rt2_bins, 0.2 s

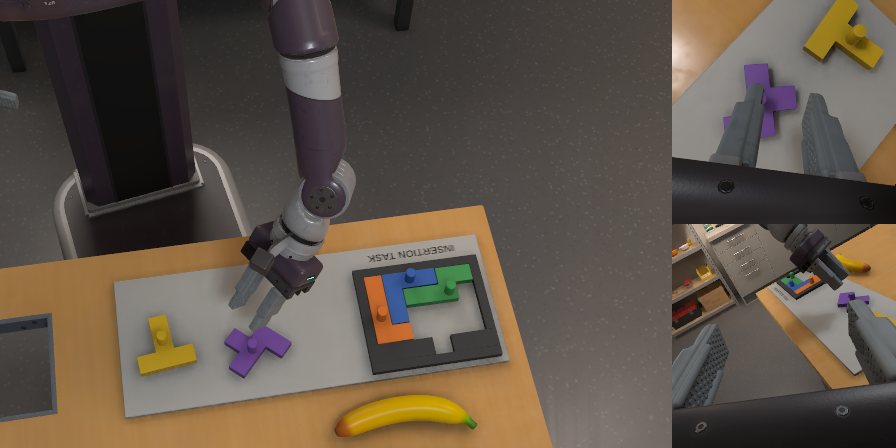R 275 -209 263, 50 86 -14, 84 -52 -18, 94. L 540 46 97, 23 -54 -81, -92 -38 0, 32. Camera 1119 -121 1414, -44 21 -87, 34 94 6

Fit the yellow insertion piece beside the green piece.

0 128 128 128 128 128 128 0 121 93 126 129 127 100 168
